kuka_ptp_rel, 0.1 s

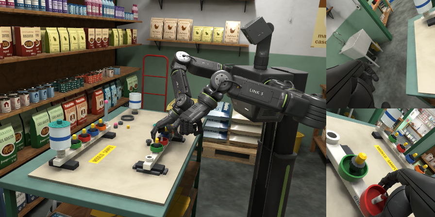R joints 106 12 -124 106 58 -67 117, 511 -1 89, 0 2 -100, 99 -17 -1, 58, tips 11 5 104, 20 76 105, 5 76 105, -8 35 47, -18 35 43. L joints 102 77 -88 103 73 -73 39, 531 407 264, 0 -1 -100, -98 -20 1, 28, tips 13 -11 90, 13 -68 92, 5 -37 62, -9 -34 55, -18 -33 50. Torso joints 754. Base. Camera 814 1207 598, -23 -93 -28, -97 23 5

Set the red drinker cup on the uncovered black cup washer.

R: PTP_REL {A1 1.04, A2 0.55, A3 0.74, A4 0.49, A5 1.11, A6 -0.17, A7 -1.36}
R: GRIP(69.7)
R: SET_index({index_x 0.0, index_y -1.5, index_z 0.0})
R: SET_ring({ring_x 0.0, ring_y -1.0, ring_z 1.0})
R: SET_little({little_x 0.0, little_y -1.0, little_z 4.0})
L: GRIP(28.7)
